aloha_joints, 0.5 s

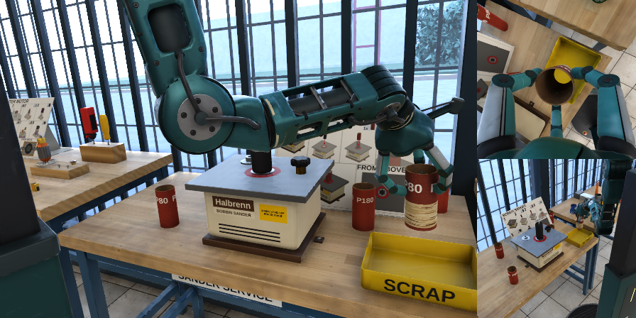R joints 26 4 93 42 -44 118, 532 -149 925, 43 -12 -89, -88 -28 -39, 52, tips 0 -34 152, 31 18 152, -29 17 152. Torso joints 812. Base. Camera -119 -387 1168, 64 72 -27, 73 -68 -8
[0.451, 0.067, 1.619, 0.733, -0.776, 2.054, 0.35, 0.000, -0.034, 0.152, 0.031, 0.018, 0.152, -0.029, 0.017, 0.152, 0.812, 0.000, 0.000, 0.000]

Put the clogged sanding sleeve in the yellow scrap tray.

[0.424, 0.099, 1.396, 0.771, -0.616, 1.997, 0.25, 0.000, -0.026, 0.150, 0.019, 0.011, 0.149, -0.019, 0.011, 0.149, 0.812, 0.000, 0.000, 0.000]
